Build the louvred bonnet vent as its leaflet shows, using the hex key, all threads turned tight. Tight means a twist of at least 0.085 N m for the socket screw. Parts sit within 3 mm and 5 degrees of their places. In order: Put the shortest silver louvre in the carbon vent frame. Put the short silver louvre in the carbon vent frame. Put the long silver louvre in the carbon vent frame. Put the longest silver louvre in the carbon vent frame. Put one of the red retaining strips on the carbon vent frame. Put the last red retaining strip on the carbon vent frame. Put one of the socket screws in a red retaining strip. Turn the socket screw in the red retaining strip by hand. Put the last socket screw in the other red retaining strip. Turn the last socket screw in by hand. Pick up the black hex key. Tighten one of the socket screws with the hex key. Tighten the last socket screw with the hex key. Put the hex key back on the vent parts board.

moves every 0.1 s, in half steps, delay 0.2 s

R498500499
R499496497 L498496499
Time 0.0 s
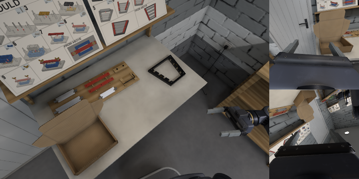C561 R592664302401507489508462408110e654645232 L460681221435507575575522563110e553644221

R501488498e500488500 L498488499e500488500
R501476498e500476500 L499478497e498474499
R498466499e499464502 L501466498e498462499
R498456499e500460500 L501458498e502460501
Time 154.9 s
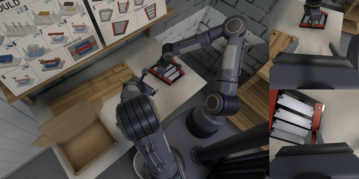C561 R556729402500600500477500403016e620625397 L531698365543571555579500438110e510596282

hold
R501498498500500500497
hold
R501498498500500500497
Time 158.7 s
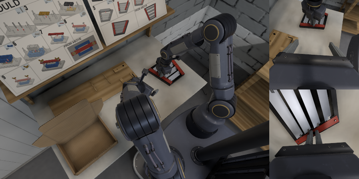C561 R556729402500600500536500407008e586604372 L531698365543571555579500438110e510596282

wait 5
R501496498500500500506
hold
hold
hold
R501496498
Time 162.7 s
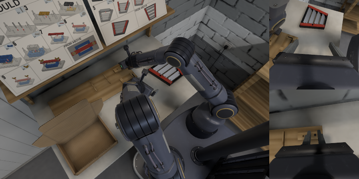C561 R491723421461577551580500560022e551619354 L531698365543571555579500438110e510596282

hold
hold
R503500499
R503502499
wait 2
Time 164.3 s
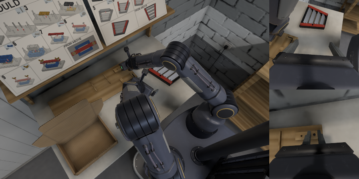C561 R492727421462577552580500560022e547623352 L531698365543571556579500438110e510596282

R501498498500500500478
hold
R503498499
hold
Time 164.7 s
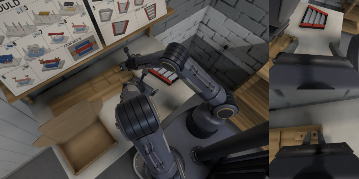C561 R492727421462577552580500560022e547623352 L531698365543571556579500438110e510596282

hold
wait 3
R503496499
R503492499
R500482500
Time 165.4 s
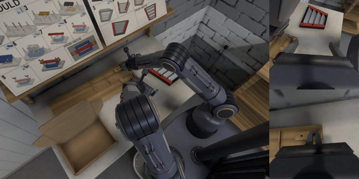C561 R492727421462577552580499560008e547622352 L531698365543571556579500438110e510596282

R502474501
R513468504500494500500
R527468513500484500500
R553474526500470500500
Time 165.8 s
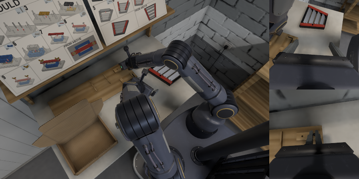C561 R492723421462577552580499560008e551619354 L531698365543571556579500438110e510596282

R569484533497460501500
R562490529497464501500
R546494521500474500500
R534498513500480500500e613518593
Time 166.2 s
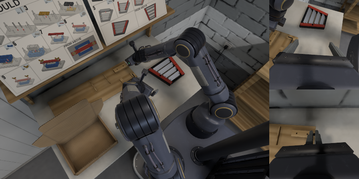C561 R503719427451577542565500576008e570612371 L531698365544571556579500438110e510596282

R532494512500480500500
R534490517501482503500
R539492517499478502500
R544496519500472500500e628566567
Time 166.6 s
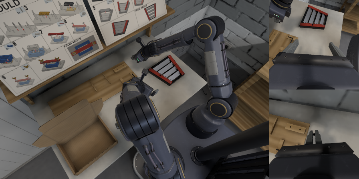C561 R510718431446577534552499585008e594617389 L531698365543571556579500438110e510596282

R553494524500470500500e629576555
R555492524500466500500e623586542
R567492528500460500500
R582490533500452500500
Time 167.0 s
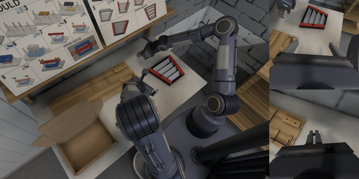C561 R520717436440577523535500594008e620632401 L531698365543571555579500438110e510596282

R594492522499446502500
R596496504499446502500
R599504482501446503500
R600510463502446501500
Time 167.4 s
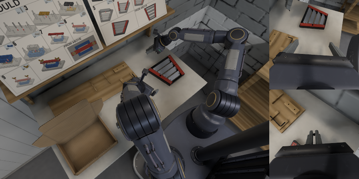C561 R538715442436577500501500600008e643652403 L531698365543571555579500438110e510596282

R600512457500446500500e550536481
R605512456501444498500e542532482
R605512456501444498500e532526485
R607514455501444498500
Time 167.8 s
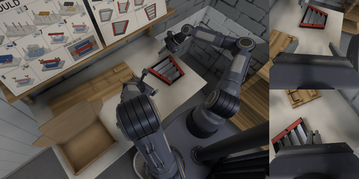C561 R559717435439576477463499593008e655660398 L531698365543571555579500438110e510596282

R590516462499454497500
R571522468499464497500
R542522480501478498500
R520518490501488498500
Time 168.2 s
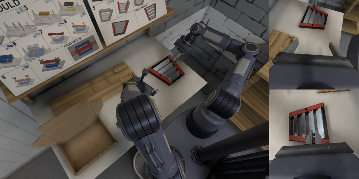C561 R580720428451576457433499574008e660662395 L531698365543571555579500438110e510596282

R504510495
R499504497
hold
hold
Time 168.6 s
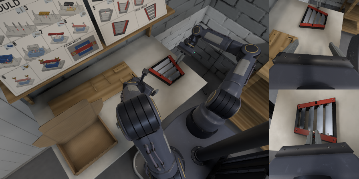C561 R584723426456576453427499568008e660663395 L531698365543571555579500438110e510596282

hold
hold
R499496497
R497496497
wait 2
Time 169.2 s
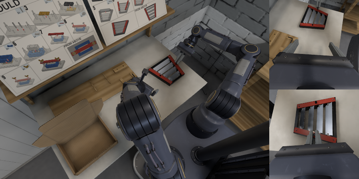C561 R583723426456577453427499569008e660663395 L531698365543571555579500438110e510596282

hold
R501498496
R501498496498500499500
R501500496
hold
R501504498
R501504498
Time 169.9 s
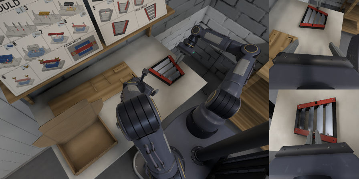C561 R584724426456576453427500569008e660663395 L531698365543571555579500438110e510596282

R499506497
R499506497
R501504498
R501502498
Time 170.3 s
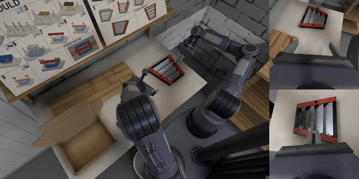C561 R583725426456576453427500569008e660664395 L531698365543571555579500438110e510596282

hold
hold
R501502498501500498512
hold
hold
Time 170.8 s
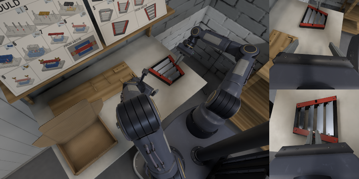C561 R584725426456576453427501569008e660664396 L531698365543571555579500438110e510596282

hold
hold
hold
hold
hold
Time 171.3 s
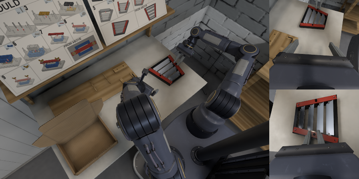C561 R584726426456577453427501569020e660664396 L531698365543571555579500438110e510596282

R499496496505488497500
R500498494513466494500e474494517
R500498494520446490500
R503500497525434487500
R504500499532424487500e453474522
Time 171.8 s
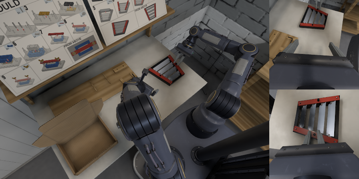C561 R584726425470582451414499551020e655663399 L531698365543571555579500438110e510596282

R504500499537416491500
R504500499539410496500e477472507
R504502501541408503500
R503502503537414510500e514482490
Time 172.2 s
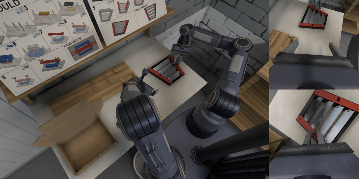C561 R585727425502594466400499493020e647657402 L531698365543571555579500438110e510596282

R501502503532420512500
R499502502527430515500e531496483
R498502499522438518500
R498500499515456513500
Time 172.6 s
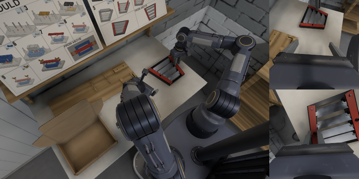C561 R585727426505600493422500438020e652654399 L531698365543571555579500438110e510596282

R499498497506478506500
hold
hold
hold
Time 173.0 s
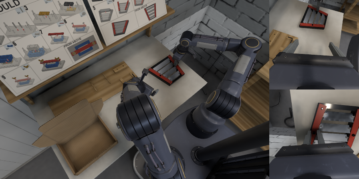C561 R585728427500600500436500423020e655654397 L531698365543571555579500438110e510596282

hold
R501498498500500500494
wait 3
R499498497500500500494
hold
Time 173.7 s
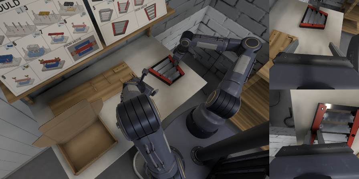C561 R585728427500600499436500423014e655654397 L531698365543571555579500438110e510596282

R499498497502500501497
hold
R501498498500500500497
hold
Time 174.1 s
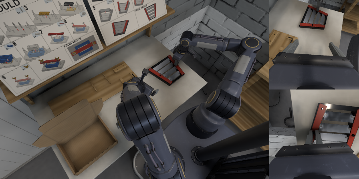C561 R585728427500600500436500423009e655653397 L531698365543571555579500438110e510596282

R501498498500526500500e502506501
R501498498502572501500
R501498498502604501500e498492499
R501498498500616500500
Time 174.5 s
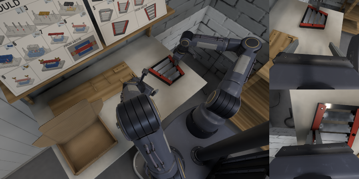C561 R585728427500600500420500440009e655653397 L531698365543571555579500438110e510596282

R498498499500616500500e494486500
R500498500500616500500
R501498498502616501500e494484498
R501498498503616499500
